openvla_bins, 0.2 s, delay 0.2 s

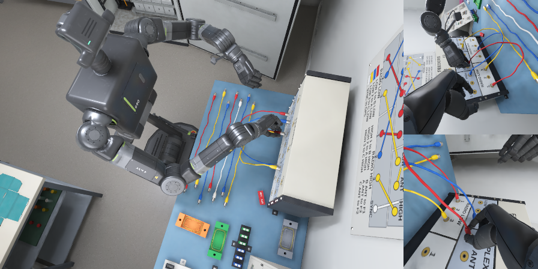R 311 -9 998, 79 42 44, 32 -90 29, 2, tips 14 35 125, 16 59 126, 7 45 65, -10 42 57, -22 42 52. L 240 -225 1028, 84 18 52, -1 -94 34, 11, tips 15 -28 124, 15 -66 125, 7 -43 74, -10 -40 66, -22 -39 59. Base. Camera 1150, -12 -34 -93

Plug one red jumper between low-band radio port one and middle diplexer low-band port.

130 129 127 123 143 125 0 126 128 128 128 128 128 128 128 128 128 128 128 128 128 128 128 128 128 128 128 128 29 128 128 128 128 128 128 128 128 128 128 128 128 128 128 128 128 128 128
